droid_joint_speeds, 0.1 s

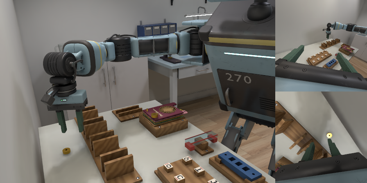R joints 122 39 -88 59 -90 93 -20, 649 -358 100, -1 1 -100, 65 -76 -1, 44. L joints 8 72 39 127 -41 45 -60, 433 292 286, 47 -87 -13, -88 -45 -17, 110. Torso joints 342. Base. Camera 964 250 451, -67 -66 -35, -68 73 -6

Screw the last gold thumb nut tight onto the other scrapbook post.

[-0.10, -0.10, 0.00, -0.44, -0.06, -0.13, -2.12, 0.60, 0.00, 0.00, 0.00, 0.01, -0.01, -0.01, 0.01, 0.00, 0.000, 0.000, 0.000, 0.00]
